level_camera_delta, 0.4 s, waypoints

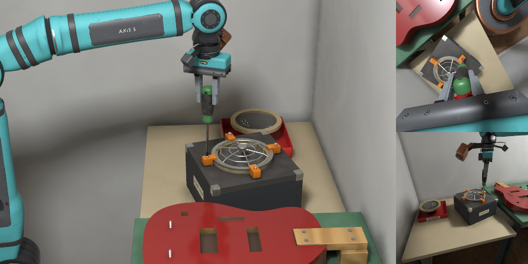R 12 719 1526, 0 100 0, -94 0 35, 31. Base. Camera 1814, -1 47 88, 100 2 0

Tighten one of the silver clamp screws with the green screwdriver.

R498502498500625500492 B500500500
